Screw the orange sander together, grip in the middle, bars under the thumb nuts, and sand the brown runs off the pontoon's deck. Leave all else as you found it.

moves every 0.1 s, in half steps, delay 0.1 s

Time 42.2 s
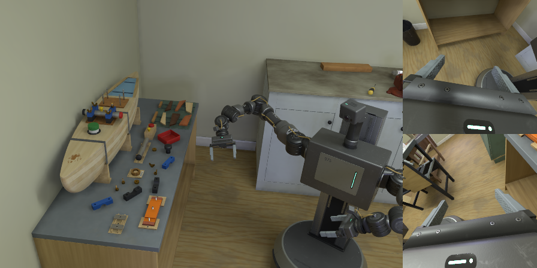C532 R538785651502548412403522510110e593753749 L643788537434557549561503579110e743776492

hold
R500498500 L500498500
R500492500e500492500 L500492500e500492500
R500484500e500484500 L500484500e500484500
R500478500e500476500 L500478500e500478500
R500472500e500470500 L500472500e500472500
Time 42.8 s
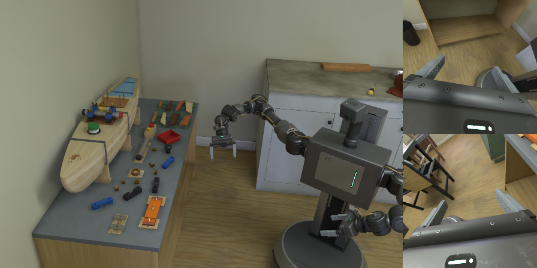C532 R538783651502548412403522510110e593751749 L643786537434557549561503579110e743775492

R500464500e500464500 L500464500e500464500
R500456500e500460500 L501456502e500458500
R502450499e500458500 L501450502e499454498
R502454499e500460500 L500452500e497456500
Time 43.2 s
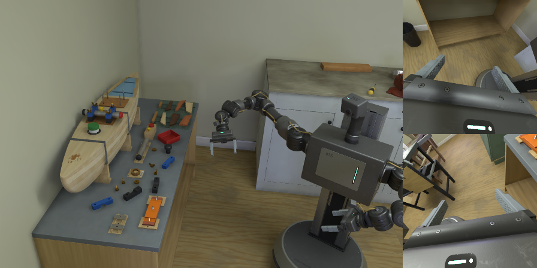C532 R538776651502548412403522510110e593744749 L643779537434557549561503579110e743767492

R501456502e500460500 L499456498e498458501
R500456500e500458500 L500458500e500458500
R500460500e500458500 L500460500e500460500
R500460500e500460500 L502460499e500460500
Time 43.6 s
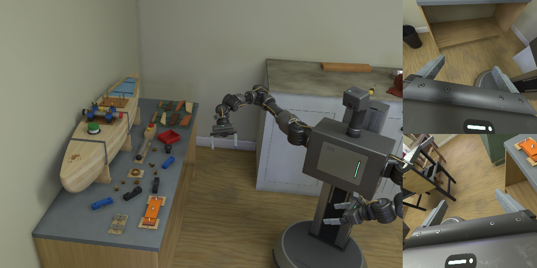C532 R538766651502548412403522510110e593736749 L643769537434557549561503579110e742758492

R500462500e500462500 L500462500e500462500
R500462500e500462500 L500462500e500462500
R500462500e500462500 L500464500e500462500
R500462500e500462500 L500462500e500462500
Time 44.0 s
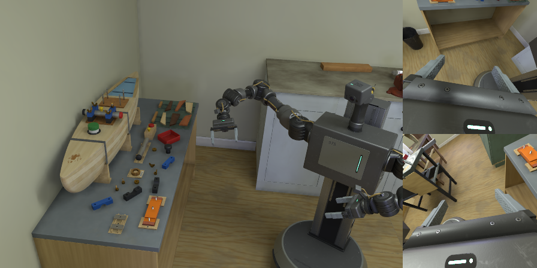C532 R538758651502548412403522510110e593727749 L643761537434557549561503579110e742750492

R502462499e500462500 L500462500e500462500
R502462499e500462500 L500460500e500462500
R500460500e500462500 L500460500e500462500
R500462500e500462500 L500462500e500464500
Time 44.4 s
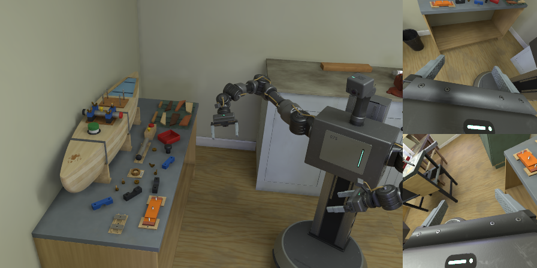C532 R538750651502548412403522510110e593719749 L643753537434557549561503579110e742742492

R500462500e500464500 L500464500e500464500
R500464500e500464500 L500464500e503464500
R501468502e500466500 L503466500e503466500
R501462502e500460500 L503460500e500460500
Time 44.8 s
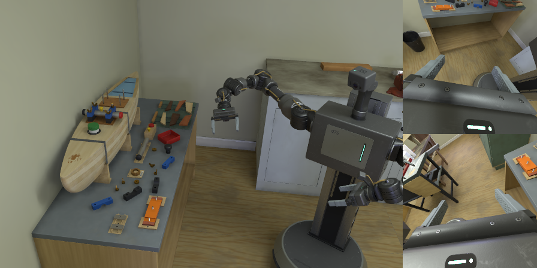C532 R538742651502548412403522510110e593712749 L643745537434557549561503579110e742734492

R500456500e500456500 L500458500e500458500
R500458500e500458500 L500460500e500458500
R500460500e500460500 L500460500e500460500
R500460500e500460500 L500460500e500460500
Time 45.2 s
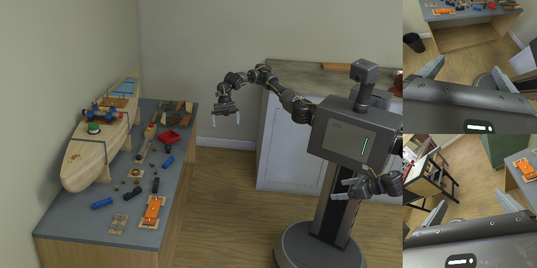C532 R538734651502548412403522510110e593703749 L643737537434557549561503579110e742726492

R500460500e500460500 L500460500e500460500
R500462500e500462500 L500462500e500462500
R502462499e500462500 L500462500e500462500
R502458499e500460500 L500460500e500460500
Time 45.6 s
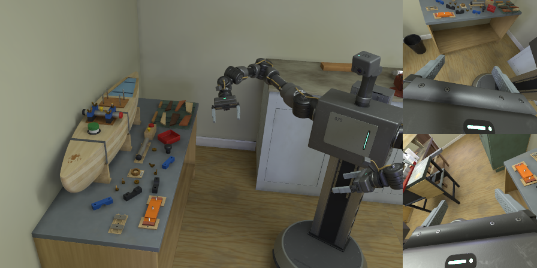C532 R538726651502548412403522510110e593695749 L643728537434557549561503579110e742718492

R500460500e500460500 L500460500e500460500
R500464500e500462500 L500462500e500462500
R500464500e500464500 L500462500e500462500
R500460500e500462500 L500460500e500462500
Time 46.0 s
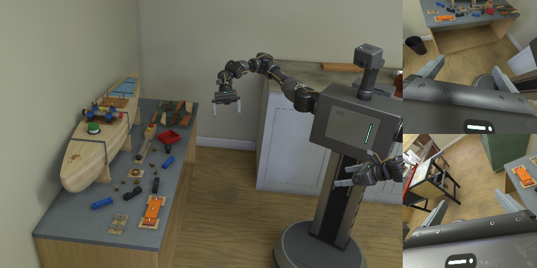C532 R538718651502548412403522510110e593687749 L643720537434557549561503579110e742709492

R500460500e500462500 L502462499e500464500
R500462500e500462500 L500464500e500464500
R500464500e500464500 L500466500e500464500
R500466500e500466500 L500464500e500464500
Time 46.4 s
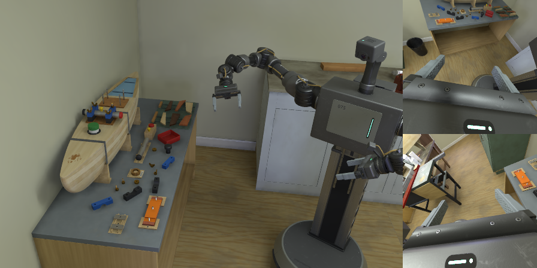C532 R538710651502548412403522510110e593679749 L643712537434557549561503579110e742702492

R500466500e500466500 L500464500e500466500
R500466500e500466500 L500466500e500466500
R502466499e500466500 L500466500e500466500
R502468499e500468500 L502468499e501468502
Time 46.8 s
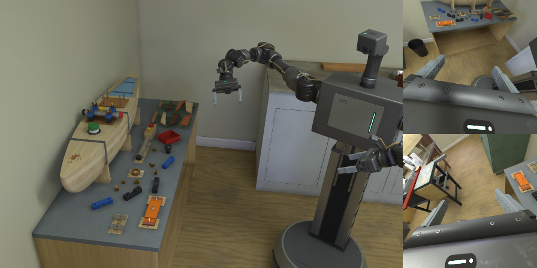C532 R538702651502548412403522510110e593671749 L643705537434557549561503579110e742694492

R500472500e500466500 L500472500e502470503
R501480502e500470500 L501480502e503476500
R501488502e500482500 L501488502e503486500
R500494500
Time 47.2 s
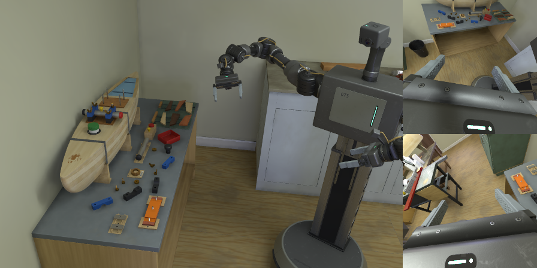C532 R538697651502548412403522510110e593665749 L643699537434557549561503579110e743688492

hold
hold
hold
hold
B501500497
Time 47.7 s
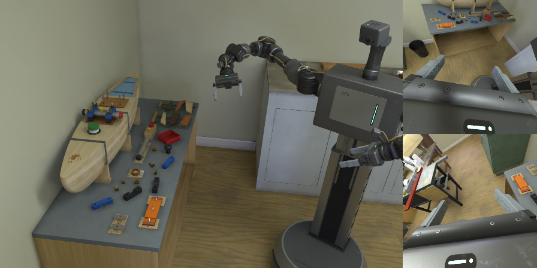C532 R538696651502548412403522510110e593664749 L643699537434557549561503579110e743687492

B505500488
B509500474
R497500500 L496500498 B514500461
R497502502 L494500499 B518499451
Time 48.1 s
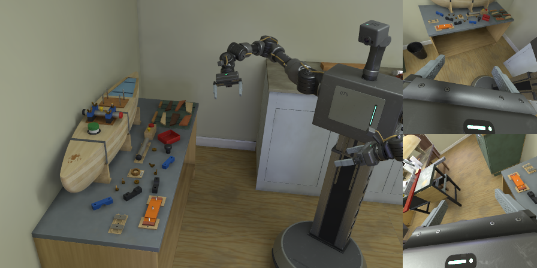C532 R538696657498548412404522515110e596664751 L637699538436557553565503576110e736687489

L496500501 B522499441
B524498433
L498500501 B526498428
R500500503 B528498424
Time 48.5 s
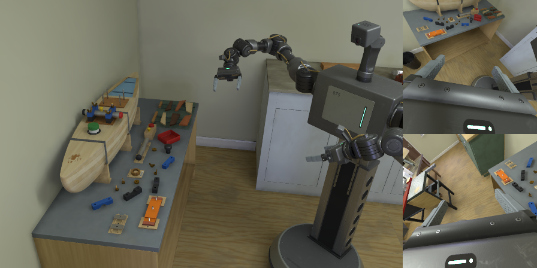C532 R537696679482548414408522532110e611664760 L612699543447557563578503563110e705687478

B529498424
B529498423
B527498425
L501498502 B526498429
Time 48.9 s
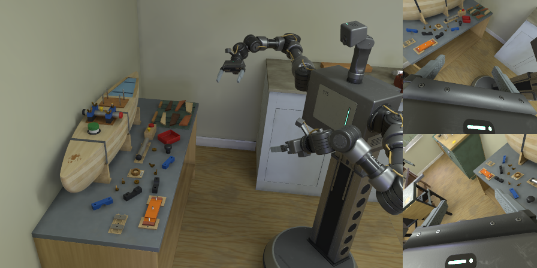C532 R542696705463548420417523552110e632664768 L584699556463557574590503543110e659687472

R503498500 B524498436
B520499446
B516499456
R500498497 L503500498 B512499467
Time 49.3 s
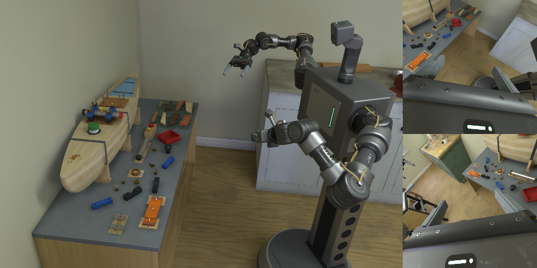C532 R550696725450548428428523566110e651664770 L564699571477557579596502526110e621687475

L505498496 B508499478
B504499491
R500498497 L503498498 B506500501
B515500507
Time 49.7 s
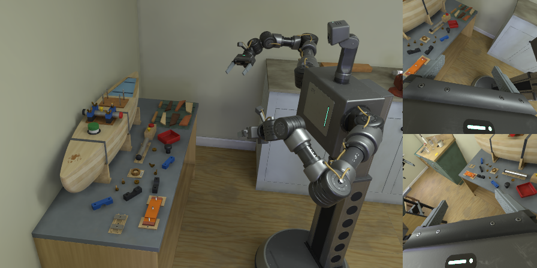C532 R552696730446548431432523570110e658664770 L559699576481557580598503521110e607687477

B527500512
B537500517
B547501522
L492504496 B554501525
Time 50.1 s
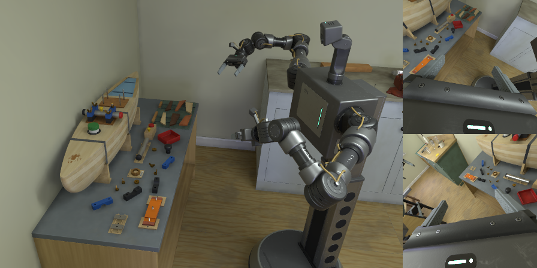C532 R537696724448548429429522567110e644664768 L549699569478557579597503525110e601687473

R496500495 B560501527
B566502528
B568502530
B568502529
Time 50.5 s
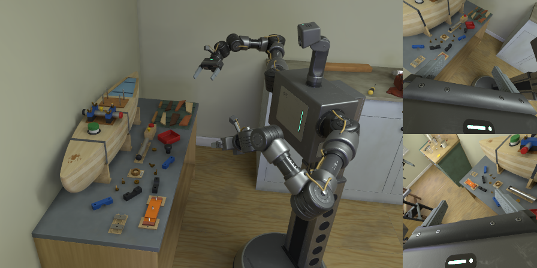C532 R504696706454548425424522561110e608664759 L529699553472557577595503532110e589687462

B567502527
B564502526
B559501524
B552501521
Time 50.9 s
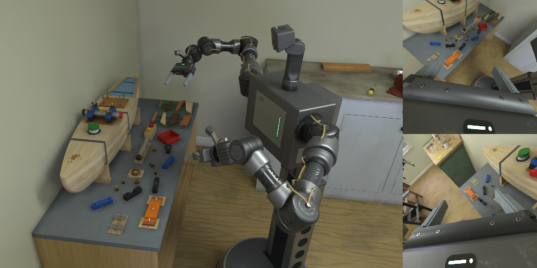C532 R469696684460548422420523555110e569664746 L507699534466557575592502540110e575687449

B544501518
R505498504 B534501515
B523500509
B512500504
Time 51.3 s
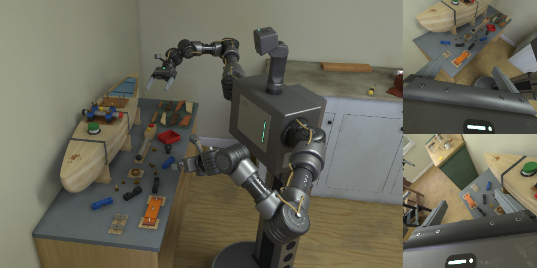C532 R449696670464549420417523551110e543664736 L494699522462557573590502544110e566687439

hold
hold
hold
hold
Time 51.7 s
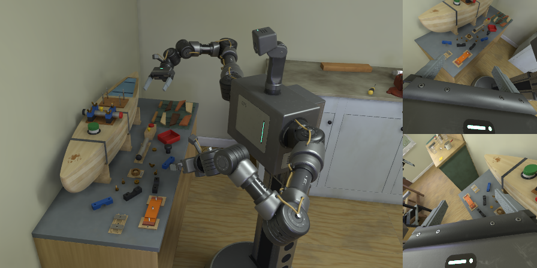C532 R448696669465548420417522550110e540664734 L494699521462557573589503545110e564687437

hold
hold
hold
hold
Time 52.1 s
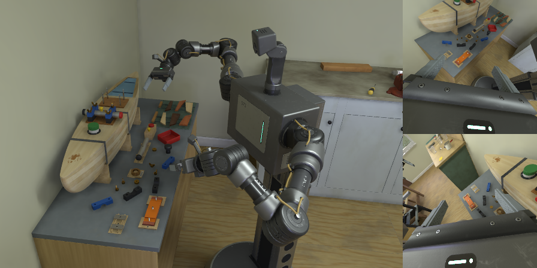C532 R448696669465548420417523551110e540664734 L493699521462557573589503545110e564687437

hold
R500500500
R499502496500500500464
R497512485501498502500
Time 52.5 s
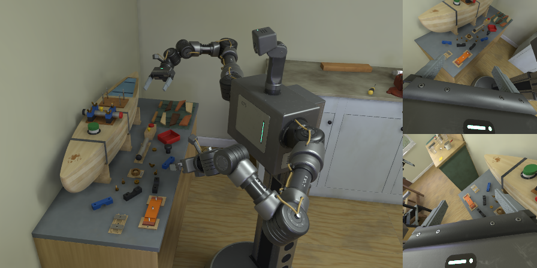C532 R448696669464548420417522551110e540664734 L493699521462557573589503545110e564687437

R492526469503496500500
R485544446506494501500
R480558428507494502500
R476570413508492504500
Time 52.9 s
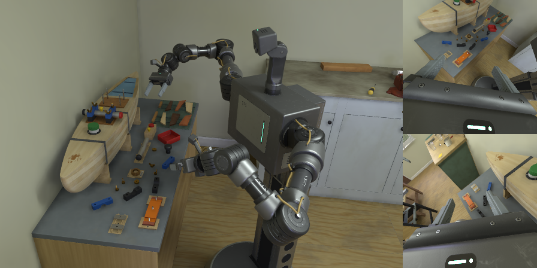C532 R446703661467550420415520548074e535665734 L494699521462557573589503545110e564687437

R474576407508490504500
R475580405508490504500
R475580405508490504500
R473580403508490504500
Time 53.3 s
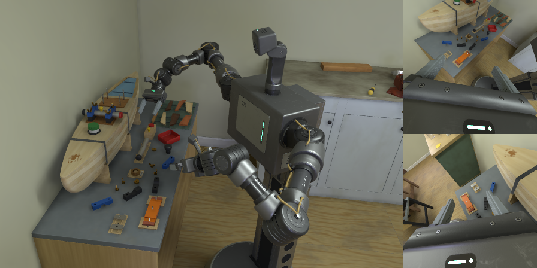C532 R441719641471554421411515543074e517669732 L493699521462557573589503545110e564687437

R473578406508490504500
R475578405508490504500
R475578405507490502500
R475578405507490502500
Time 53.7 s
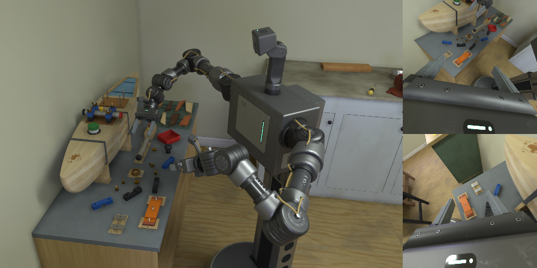C532 R436735621476557422408511537074e495677723 L493699521462557573589503545110e564687437

R473578406508490504500
R473578406508490504500e416550423
R475578405508490504500e420548415
R475576405506490505500e428550409
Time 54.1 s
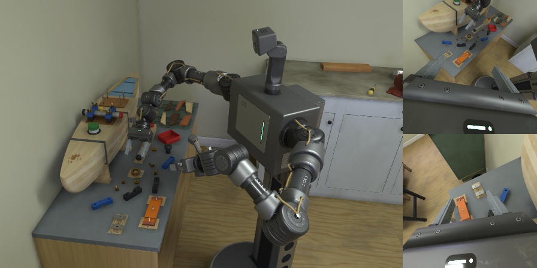C532 R430752601481561423405507530074e475688708 L493699521462557573589503545110e564687437

R475578405505490504500e436550406
R473578406505490504500e445550401
R473578406507488502500
R476578406507488502500
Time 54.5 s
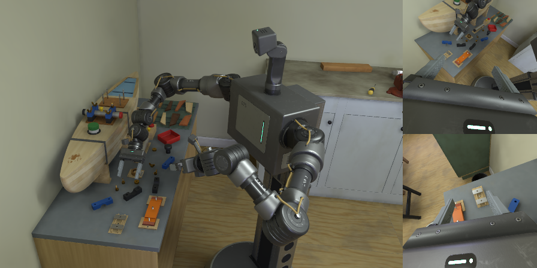C532 R425769581485563424403504522074e462698688 L493699521462557573589503545110e564687437

R476580406505490504500
R476586413505490504500
R478590427505492504500
R484592447504494502500
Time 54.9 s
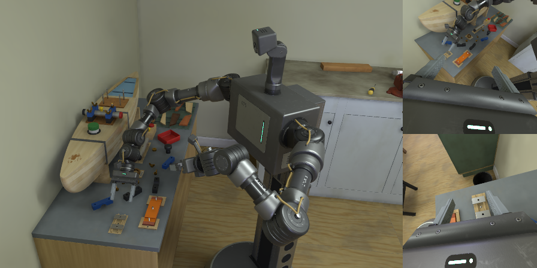C532 R420786562490566426401501514074e455709664 L493699521462557573589503545110e564687437

R491588472
R496564491
R498540501
R500518503
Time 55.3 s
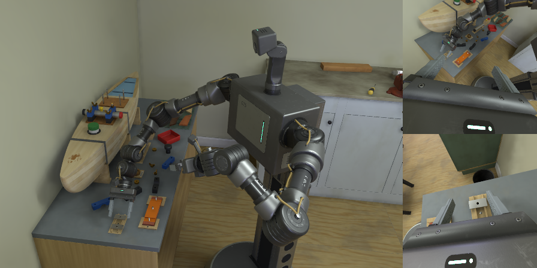C532 R418802556492567426401501512074e456719649 L493699521462557573589503545110e564687437

R498510501
hold
hold
R501500502
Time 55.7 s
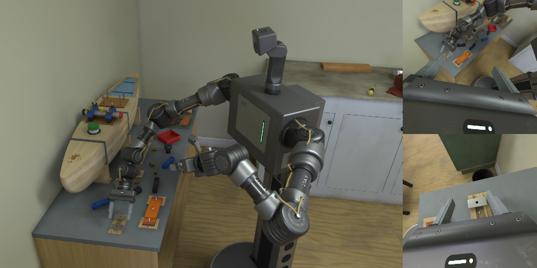C532 R418804556491567426401500512074e457721648 L493699521462557573589503545110e564687437

hold
hold
hold
R493514498
R486530495
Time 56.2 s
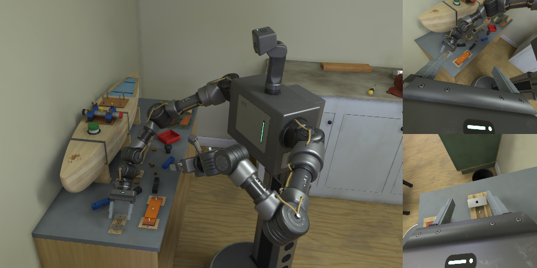C532 R418804556491567426401500512074e457721648 L493699521462557573589503545110e564687437

R486540495
R488540497
R493534498
R496526498
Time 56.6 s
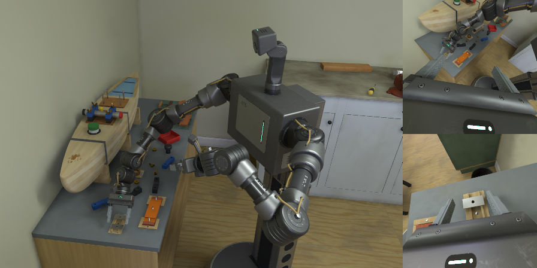C532 R415811555492567426401500512074e459725641 L493699521462557573589503545110e564687437

R500516500
hold
hold
R498498501500500500468
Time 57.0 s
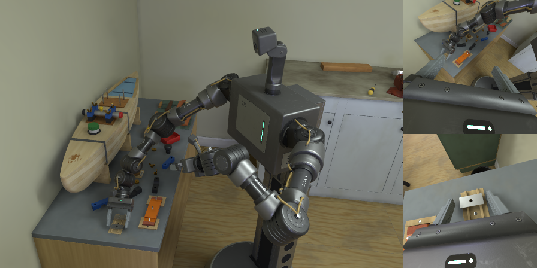C532 R415815555491567426401500512074e461728637 L493699521462557573589503545110e564687437

hold
hold
hold
hold
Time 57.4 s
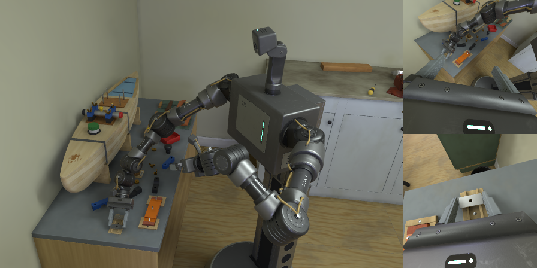C532 R415815555491567426401500512053e460727637 L493699521462557573589503545110e564687437

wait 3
R500484500
R503464500
R509446506
R525442511
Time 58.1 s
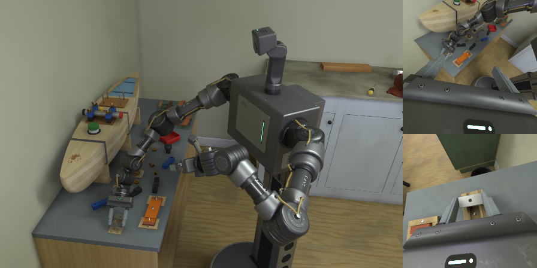C532 R415812555491567426401500512053e459725640 L493699521462557573589503545110e564687437

R553458525
R581482540
R601500550
R608506552
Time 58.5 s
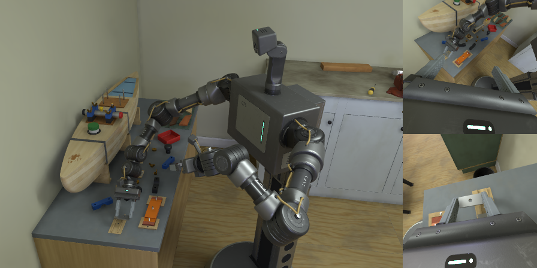C532 R425803560491567427401500512053e458720656 L493699521462557573589503545110e564687437

R602510547
R586508539
R562506527
R537504517
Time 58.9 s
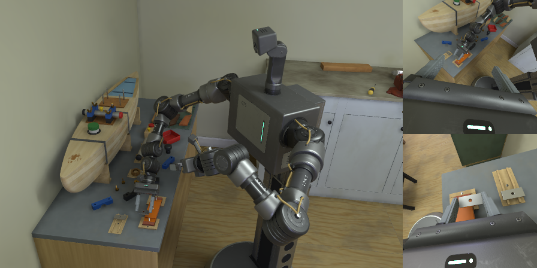C532 R445805570491567426401500512053e463722671 L493699521462557573589503545110e564687437

R519504509
R509502506
hold
hold
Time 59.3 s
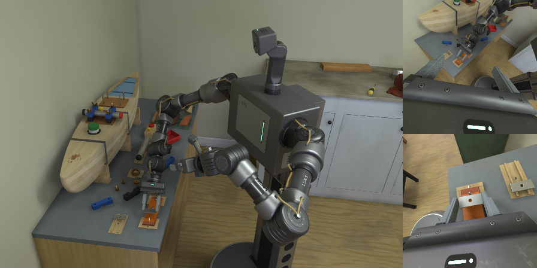C532 R451805573491567426401500512053e465722675 L493699521462557573589503545110e564687437

hold
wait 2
R499502481500498500500
R497504465
R497508462500498500500
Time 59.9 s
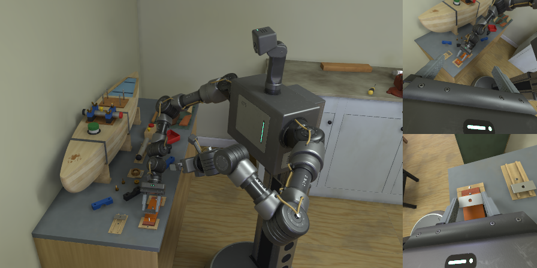C532 R451806570492567426401501511053e465723674 L493699521462557573589503545110e564687437

R497510472e490506470
R497512485
R499514496
R501518502
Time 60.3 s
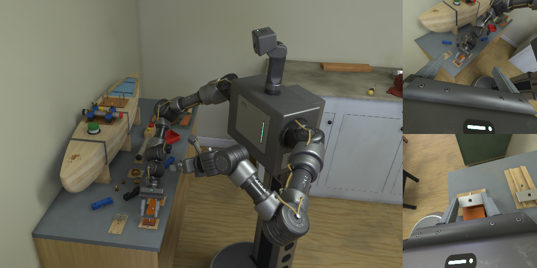C532 R450808565493567426401500510053e463724668 L493699521462557573589503545110e564687437

R501518502
R500520500
R500520500
R502514499
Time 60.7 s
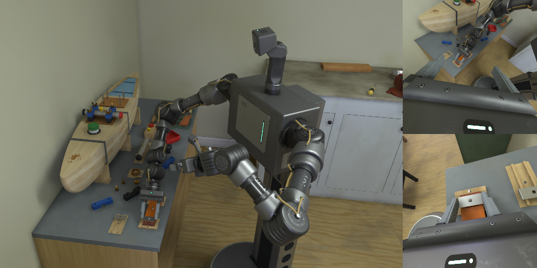C532 R450812565493567426401501510053e464727666 L493699521462557573589503545110e564687437

hold
hold
hold
R500500500500500500517
hold
